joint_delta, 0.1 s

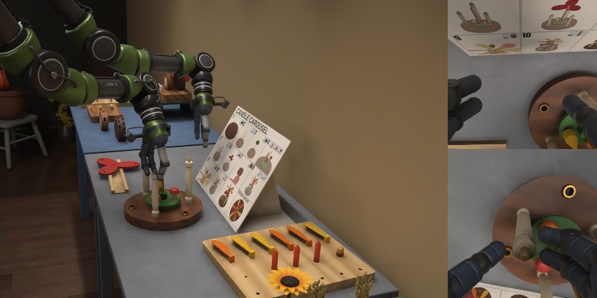R joints -53 29 53 -38 -95 -70, 455 156 164, 0 0 -100, -55 83 0, 30, tips 0 -24 146, 12 23 146, -12 23 147. L joints 27 31 52 39 -98 71, 594 401 187, 0 -3 -100, 13 -99 3, 75, tips 0 47 145, 12 -46 147, -12 -45 147. Torso joints 826. Base. Camera 539 -1180 685, 7 95 -32, 100 -7 3

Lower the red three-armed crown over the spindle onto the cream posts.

R502487563494460473491t500505500i500496500m500495500 L500500500500500500501t500501500 B500500500
